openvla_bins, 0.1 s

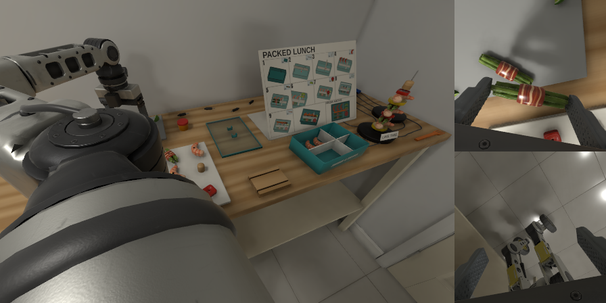R 391 230 -26, 0 74 68, 1 68 -74, 110. L -320 -100 603, 0 73 68, 100 7 -7, 92. Base. Head 59 43. Camera 420, 0 -74 -68

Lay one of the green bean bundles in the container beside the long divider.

128 128 128 128 128 128 255 151 130 125 129 125 125 208 128 128 128 128 128
